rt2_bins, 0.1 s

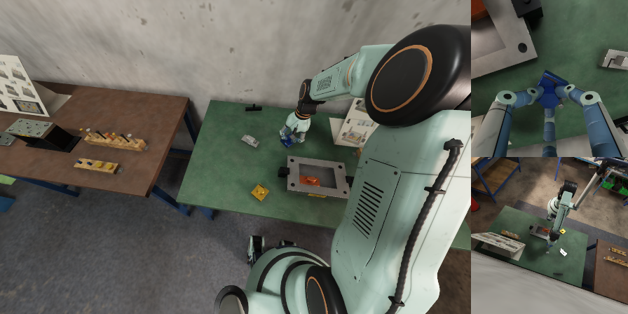R 508 35 922, 3 0 -100, 75 67 2, 21, tips 0 -18 146, 15 9 145, -17 10 146. Base. Camera 39 220 1506, 49 7 -87, 15 -99 0

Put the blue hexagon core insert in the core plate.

0 111 118 128 128 128 156 244 128 128 128 128 128 128 128 128 128 128 128 128
